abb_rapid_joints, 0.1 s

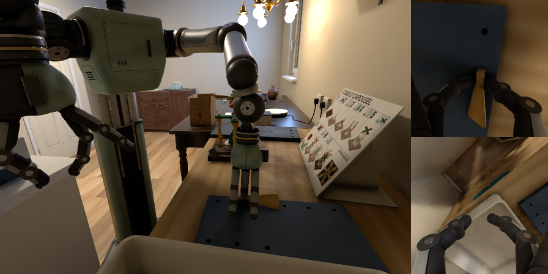R joints 122 56 -123 99 -81 17 45, 522 -384 240, 0 2 -100, 10 99 2, 23, tips 0 -21 145, 23 102 129, 0 19 147, -23 102 129. L joints 89 0 -119 59 -56 15 95, 618 -29 43, 4 -14 -99, -49 86 -14, 20, tips 0 20 144, 23 -101 131, 0 -18 147, -23 -100 131. Torso joints 764. Base. Camera 867 -438 371, -64 70 -32, 74 67 -5
T_ROB_R: MoveAbsJ [122.4,56.2,-123.2,98.7,-81.3,16.8,44.5], vmax, fine, tool0;
T_ROB_R: g_MoveTo 22.7;
T_ROB_R: Set_thumb [0.0,-21.3,145.2];
T_ROB_R: Set_index [23.0,102.3,129.4];
T_ROB_R: Set_middle [0.0,19.1,146.5];
T_ROB_R: Set_ring [-23.0,102.3,129.4];
T_ROB_L: MoveAbsJ [89.4,-0.4,-118.6,59.5,-56.0,14.7,95.0], vmax, fine, tool0;
T_ROB_L: g_MoveTo 19.8;
T_ROB_L: Set_thumb [0.0,19.5,144.2];
T_ROB_L: Set_index [23.0,-100.7,130.9];
T_ROB_L: Set_middle [0.0,-18.0,146.6];
T_ROB_L: Set_ring [-23.0,-100.4,131.2];
Set_torso [763.8];
Set_base [0.0,0.0,0.0];

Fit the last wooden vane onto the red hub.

T_ROB_R: MoveAbsJ [122.4,56.2,-123.2,98.6,-81.3,16.9,44.5], vmax, fine, tool0;
T_ROB_R: g_MoveTo 22.6;
T_ROB_R: Set_thumb [0.0,-21.1,145.8];
T_ROB_R: Set_index [23.0,102.9,129.5];
T_ROB_R: Set_middle [0.0,18.6,146.9];
T_ROB_R: Set_ring [-23.0,103.0,129.5];
T_ROB_L: MoveAbsJ [89.3,0.0,-118.5,59.9,-55.7,14.5,94.9], vmax, fine, tool0;
T_ROB_L: g_MoveTo 14.3;
T_ROB_L: Set_thumb [0.0,16.5,145.2];
T_ROB_L: Set_index [23.0,-103.6,128.1];
T_ROB_L: Set_middle [0.0,-13.0,146.7];
T_ROB_L: Set_ring [-23.0,-103.1,128.6];
Set_base [0.0,-0.1,0.0];
